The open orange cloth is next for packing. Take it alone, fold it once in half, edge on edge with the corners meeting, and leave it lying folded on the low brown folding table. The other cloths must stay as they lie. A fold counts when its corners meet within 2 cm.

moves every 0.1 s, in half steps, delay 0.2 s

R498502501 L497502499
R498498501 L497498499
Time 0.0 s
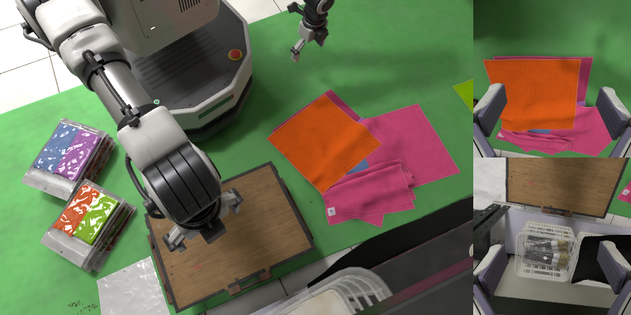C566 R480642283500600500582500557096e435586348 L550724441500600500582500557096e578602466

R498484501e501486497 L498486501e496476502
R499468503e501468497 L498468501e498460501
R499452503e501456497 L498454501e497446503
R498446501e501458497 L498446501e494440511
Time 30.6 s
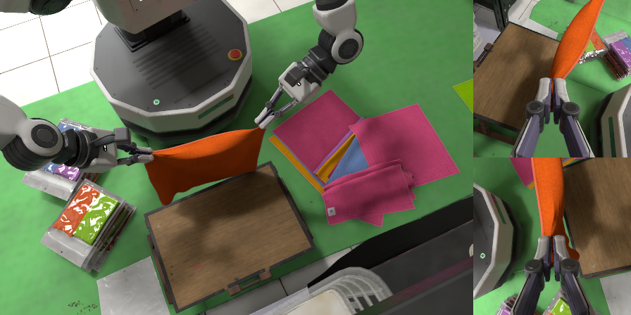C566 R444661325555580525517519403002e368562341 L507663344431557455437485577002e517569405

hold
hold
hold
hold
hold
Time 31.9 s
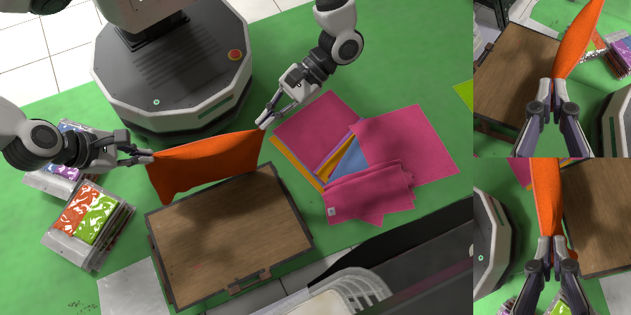C566 R444662324556580523514518403002e367562341 L508663343432558456437485576002e517569405

R516536450489518500500 L516530450505492491500
R516542448489516500500 L517538448502492495500
R517546446489512500500 L517544448500492496500
R517550448492510501500 L517546448498492496500
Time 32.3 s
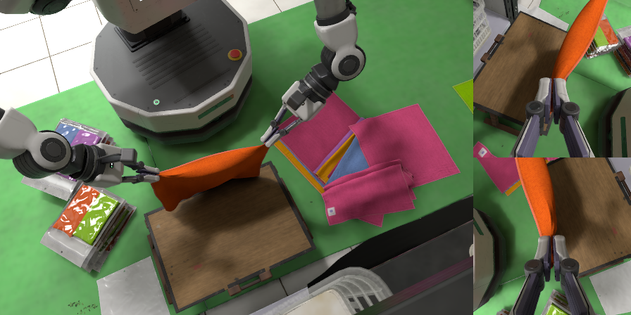C566 R447668315558581511502512401002e372564338 L511668334437564456433485573002e517573402

R516552450494508500500 L516550450496492495500
R515552453494508500500 L515554453497492497500
R514554455494506502500 L513556453498490496500
R515556457496506502500 L514556455498490496500
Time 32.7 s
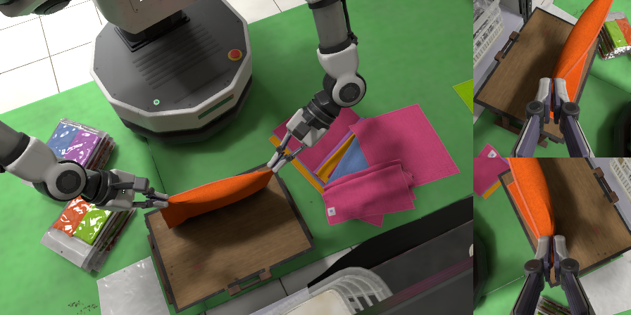C566 R450678304558582503495507400002e383569332 L514678323441566453430487570002e520584397

R513552462496504502500 L512554461497492497500
R511546468 L511550468497494497500
R510536477 L507540475497494499500
R507526484 L504528483
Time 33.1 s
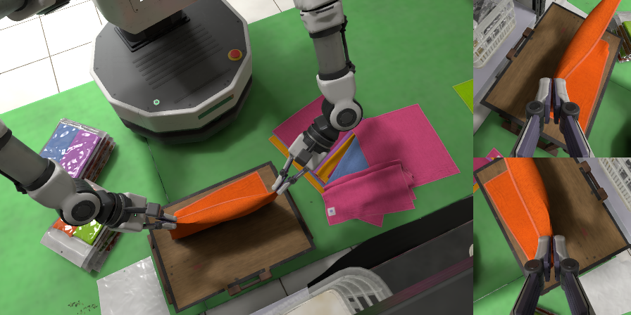C566 R452689295556583500492505400002e393577326 L516689314445566450426489567002e523597393

R503514492 L503516492
L502506499499498498500
hold
hold
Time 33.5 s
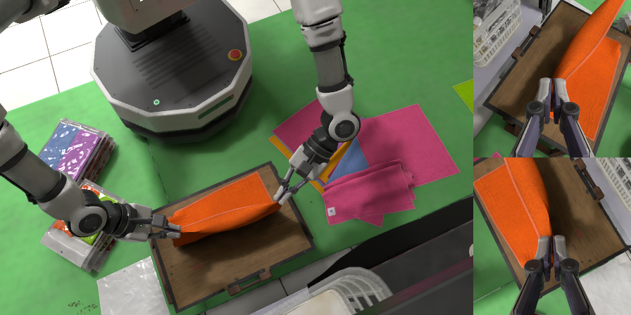C566 R453693292556583499492504400002e397582324 L517694311446566448425490565002e524604391

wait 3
L498500501
hold
hold
L501500502
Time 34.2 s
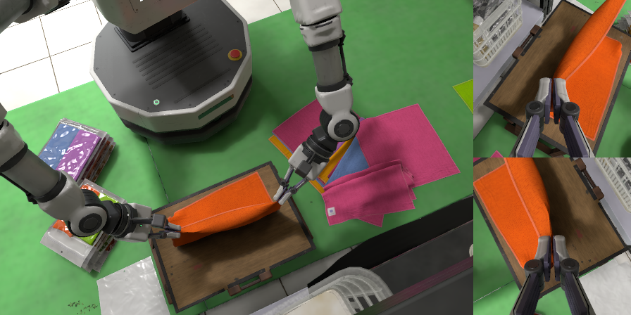C566 R453693292556583499492504400002e397582324 L517694311447566448424490565002e524604391

hold
hold
hold
hold
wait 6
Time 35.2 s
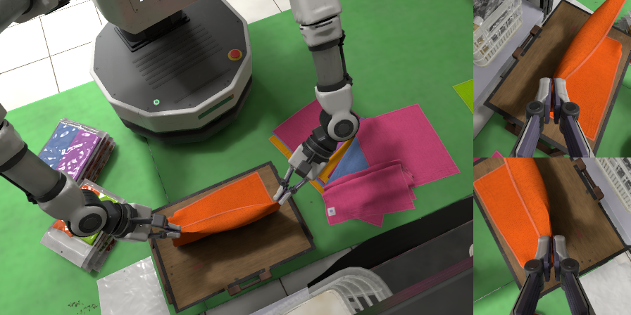C566 R453693292556583499492504400002e397582324 L517694311447566448424490564002e523604391

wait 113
R500500500
R503500492498502501500 L501500497
R507502484497502499500 L503500492498496501500
R512502476495502498500 L507502486498494501500
R514502466495502498500 L510502481498492501500
R516500459493502499500 L510502477497492499500
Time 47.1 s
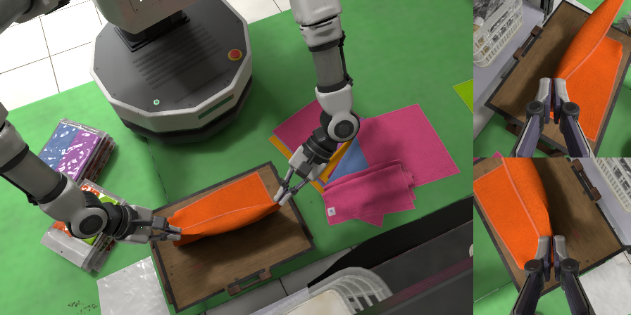C566 R454693290556583498491504400002e398582324 L517694310447566447424490564002e524604391

R517502456492502497500 L511502474496490500500
R519502456492502497500 L511502474496490500500
R519502456492502497500 L511502474497490499500
R516502459492502497500 L510500477497490499500
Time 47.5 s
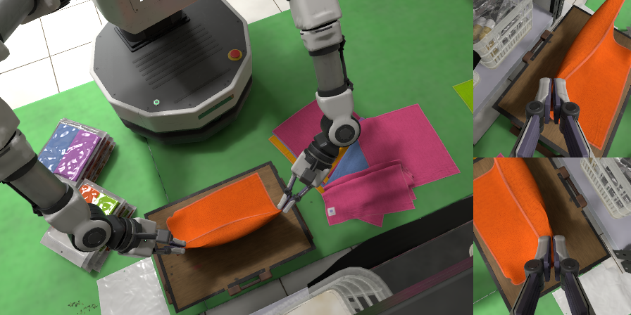C566 R457694282558582495491500400002e402585323 L519694305450565443420491560002e524607391

R515500462492502497500 L507502480497490499500
R512500471495502498500 L507502484497492499500
R510500481 L504502490
R504500490497502499500 L504500494498498501500
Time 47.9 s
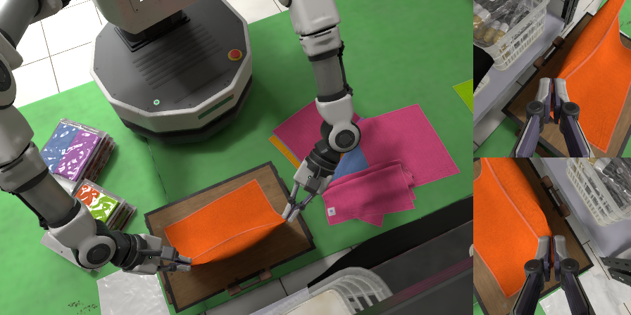C566 R460694273559580490490496401002e406589321 L521694300455565439416492554002e524610390

hold
L501500502
R499500503
hold
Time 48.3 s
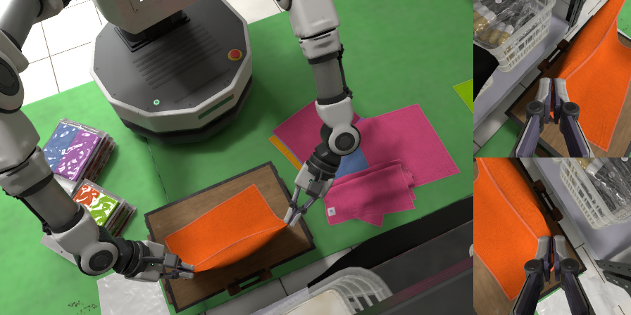C566 R462694270560579489489494401002e407591321 L522695298456564437415493552002e524612390

hold
hold
hold
hold
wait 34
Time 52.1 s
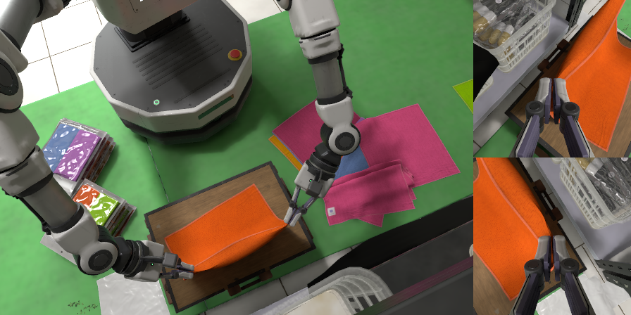C566 R461694270560579489489494401002e407591321 L522695298456564437415493552002e524612390

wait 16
R501502502
Re504498498 Le502498499
Re507496497 L501502502e502498499
Re509492494 Le504498498
Re510492494 L499504503e504498498
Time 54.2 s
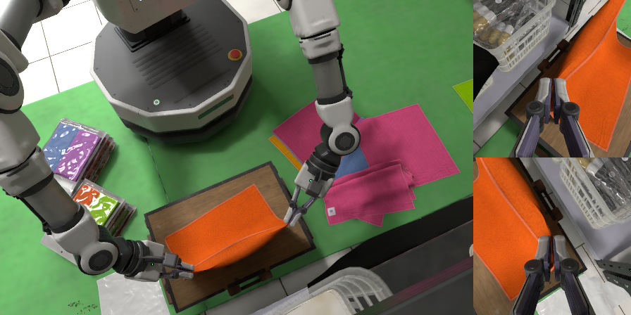C566 R461694270560579489489494401002e407591321 L522694298456564437415493552002e524612390

Re510492494 Le504496498
Re512492493 Le504498500
Re512492493 Le504498500
Re513492495 Le504498500
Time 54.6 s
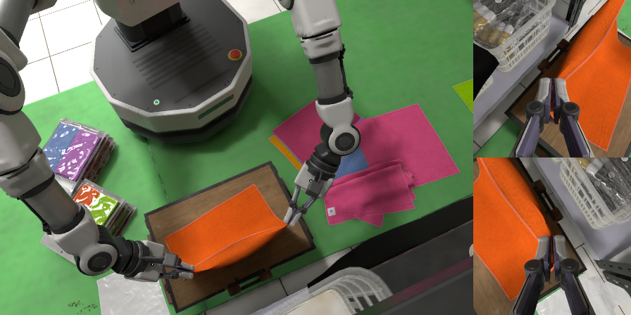C566 R462694270560579489489494401002e409589320 L522695298456564437415493552002e525611390

Re511492495 Le503500501
Re511492495 Le503500503
Re511492495 Le502502504
Re511494495 L501500502e502502506
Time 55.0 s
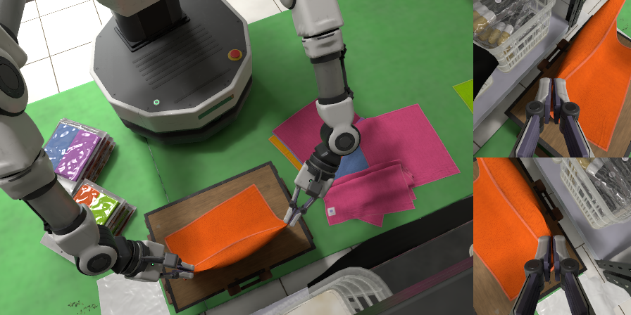C566 R462694270560579489489494401002e411588318 L522695298456564437415493552002e526611390

Re509494496 Le502504506
Re510494498 Le500504506
Re508494499 Le500504506
R499498503e506494500 L499498503e500502504
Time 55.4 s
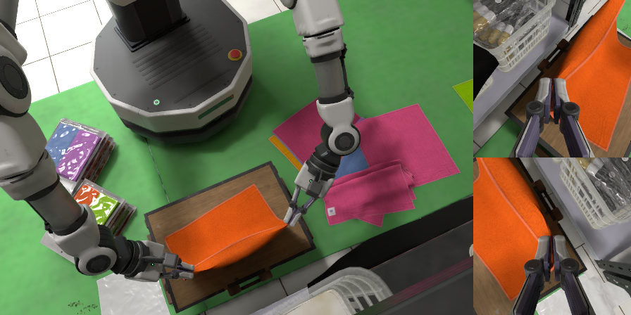C566 R461694270560579489489494401002e413587318 L522695298456564437415493553002e526612391

Le499500503
R500498500 L501498502
hold
hold
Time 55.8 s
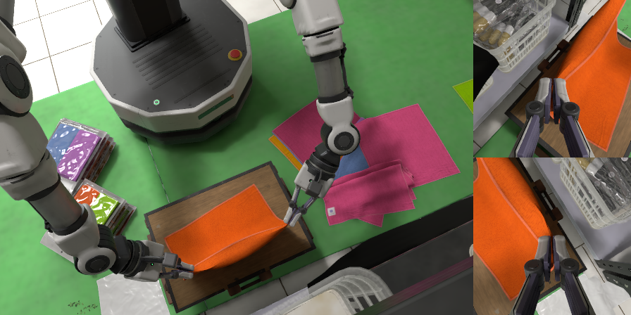C566 R461694270560579489489494401002e414586317 L522694298456564437415493552002e526613392

hold
hold
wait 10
R498512501501498502500 L495512504
R496524500503494501500 L490524508501498497500
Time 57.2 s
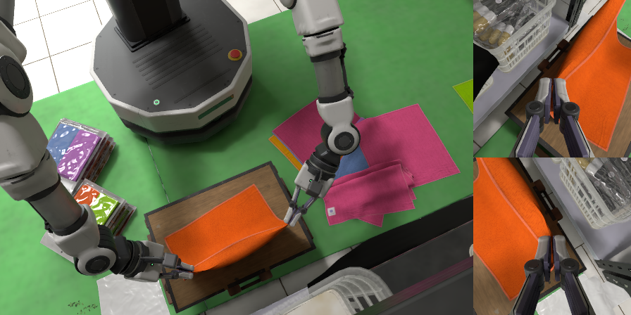C566 R461694270560579489489494401002e414586317 L522695298456564437415493552002e526613392

R492538501503492503500 L482538514503498497500
R486544503503492503500 L478544520505496496500
R485548510504490505500 L475550528505498496500
R483550516504490505500 L471550534505498496500
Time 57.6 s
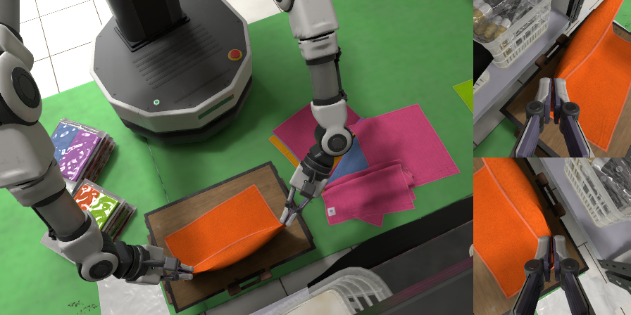C566 R460700270559581493493496400002e415591317 L519700300458566438414493551002e525615392

R479548524502490506500 L468548539505498496500
R476542531502490506500 L468542543
R473534535503492503500 L469534545503500497500
R474526537503492503500 L470526543503502497500
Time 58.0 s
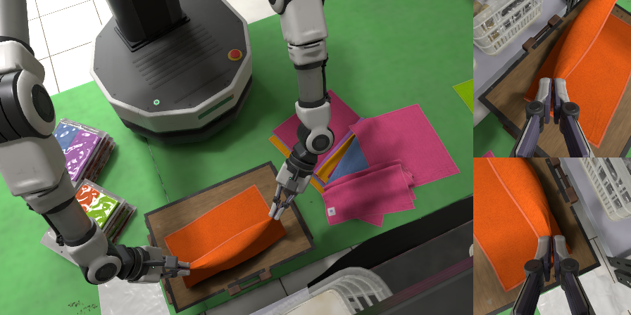C566 R456710273556583499500499400002e415600317 L514710306461569439413494550002e522616391

R479520532502494504500 L476518536
R484512524 L483514528502502499500
R491506515501498502500
L496502506
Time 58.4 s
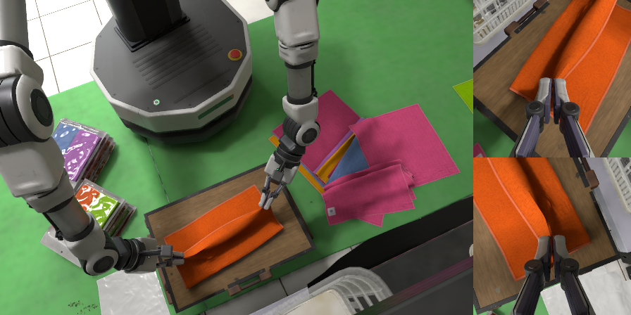C566 R452715280555584503505501400002e413602317 L508715314462570440414495550002e520613390

hold
hold
hold
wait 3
R493510509502496499500 L496510506
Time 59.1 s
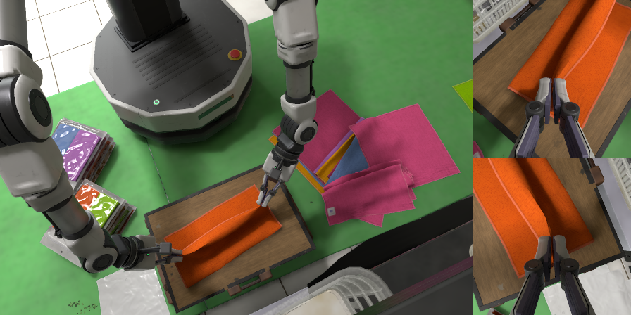C566 R451715281554584504505501400002e413602317 L507716315461571441414495550002e519612390

R487520516504494500500 L490520513
R480530525506492500500 L483530522502502499500
R476536531506490500500 L477536529
R476538536 L475538534501502497500
R478540537501496502500 L473538539501502497500
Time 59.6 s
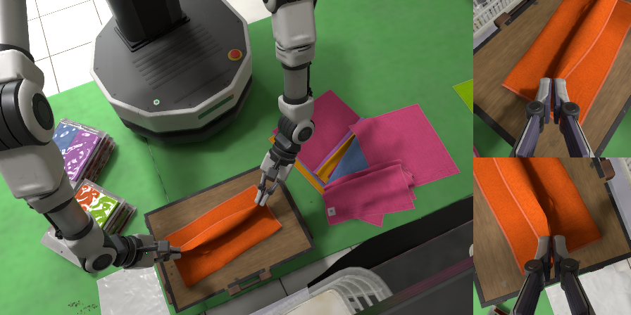C566 R448719284554584508509504400002e412605317 L506719318461571441414495551002e519614390

R481538534 L475536540502502499500
R487538527499500503500 L478538537502500499500
R492534518499502503500 L488534522501498497500
R497530510496502502500 L493530509
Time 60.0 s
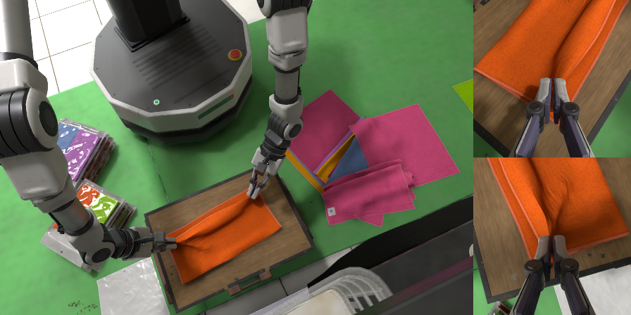C566 R444727291553584512513506401002e411611317 L500727325461572443415495552002e517618390

R500522500 L502522499499498498500
R504514494496502500500 L504516494499496498500
R504508494 L506508493
R504506494 L502504495499498498500
